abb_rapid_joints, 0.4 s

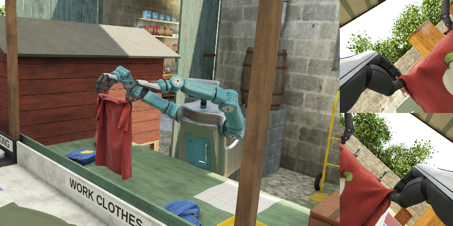R joints 134 26 -87 60 80 -40 24, 761 -124 453, 62 24 -75, 69 27 67, 0, tips 15 42 123, 17 57 126, 3 52 124. L joints 148 21 -117 60 101 -27 28, 761 110 453, 62 -24 -75, -70 26 -66, 0, tips 16 -42 122, 22 -57 125, 5 -56 124. Torso joints 168. Base. Camera 1673 1310 718, -68 -70 -20, -73 68 6
T_ROB_R: MoveAbsJ [133.8,25.8,-87.1,60.0,79.7,-40.4,23.9], vmax, fine, tool0;
T_ROB_R: g_MoveTo 0.0;
T_ROB_R: Set_thumb [15.0,42.5,122.9];
T_ROB_R: Set_index [16.7,57.3,125.7];
T_ROB_R: Set_middle [3.3,52.2,123.7];
T_ROB_L: MoveAbsJ [148.0,21.1,-117.2,59.7,100.6,-27.0,27.7], vmax, fine, tool0;
T_ROB_L: g_MoveTo 0.0;
T_ROB_L: Set_thumb [16.4,-41.8,122.3];
T_ROB_L: Set_index [22.2,-56.7,125.2];
T_ROB_L: Set_middle [4.8,-56.1,124.1];
Set_torso [167.7];
Set_base [0.0,0.0,0.0];

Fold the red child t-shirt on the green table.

T_ROB_R: MoveAbsJ [133.7,28.3,-91.7,66.5,74.2,-38.4,32.9], vmax, fine, tool0;
T_ROB_R: Set_thumb [18.1,65.0,112.1];
T_ROB_R: Set_index [19.4,37.4,117.5];
T_ROB_R: Set_middle [4.5,47.7,121.4];
T_ROB_L: MoveAbsJ [148.3,23.0,-120.1,66.4,89.7,-24.7,40.3], vmax, fine, tool0;
T_ROB_L: Set_thumb [18.2,-62.7,112.4];
T_ROB_L: Set_index [20.0,-39.7,117.9];
T_ROB_L: Set_middle [4.6,-50.8,121.7];
